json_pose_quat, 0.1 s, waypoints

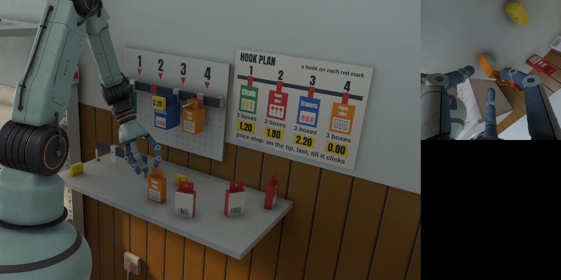R 339 -31 105, 1 -51 -86, 1 -86 51, 48, tips 0 -42 147, 23 14 147, -24 14 147. Base. Camera -575 -799 626, 81 48 -34, 53 -85 6
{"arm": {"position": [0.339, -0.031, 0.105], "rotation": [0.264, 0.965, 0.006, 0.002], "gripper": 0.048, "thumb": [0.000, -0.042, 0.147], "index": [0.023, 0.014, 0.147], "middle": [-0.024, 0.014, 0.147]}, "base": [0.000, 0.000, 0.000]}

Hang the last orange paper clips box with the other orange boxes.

{"arm": {"position": [0.340, -0.032, 0.124], "rotation": [0.201, 0.973, 0.112, -0.019], "gripper": 0.025, "thumb": [0.000, -0.024, 0.147], "index": [0.014, 0.009, 0.147], "middle": [-0.016, 0.009, 0.147]}}
